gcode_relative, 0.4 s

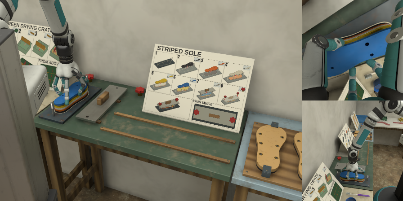R 595 -53 59, 0 0 -100, 25 97 0, 67, tips 0 -42 147, 108 -35 134, 24 34 146, -25 33 146, -105 -34 136. Base. Camera -644 -378 767, 85 -3 -52, -2 -100 1

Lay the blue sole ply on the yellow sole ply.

G91 G1 X0.0 Y0.0 Z0.0 A0.0 B0.0 C0.0 S67.5
M100 (thumb) 0.0 -2.7 0.6
M100 (middle) -0.9 1.4 0.1
M100 (ring) -1.3 1.3 0.2
